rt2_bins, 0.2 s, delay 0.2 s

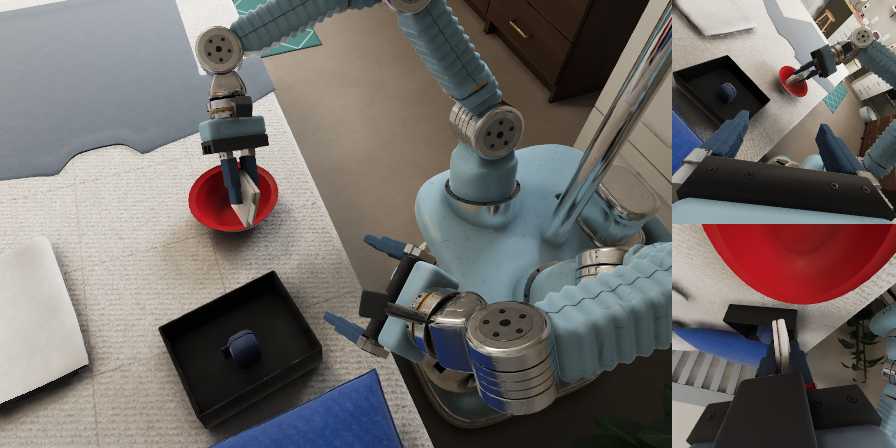R 574 -122 689, 11 71 -70, -93 -17 -32, 19. L 486 146 792, 30 -79 -54, -70 -57 43, 94. Camera 621 427 1333, -21 -55 -81, -94 35 0

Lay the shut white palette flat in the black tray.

0 124 158 133 131 94 159 254 140 117 120 126 138 126 0
